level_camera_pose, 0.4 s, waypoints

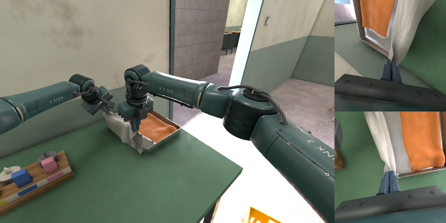R -120 350 455, -17 98 12, 74 4 67, 3. L -276 359 600, 3 81 59, -64 47 -61, 3. Base. Head -6 31. Camera 473, 0 52 85, 100 0 0
R470587364483598512574504567003 L431590400503581559436547439003 B500500500 E500500

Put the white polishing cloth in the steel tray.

R488602378474596511571512569004 L447601412500566575445563445000
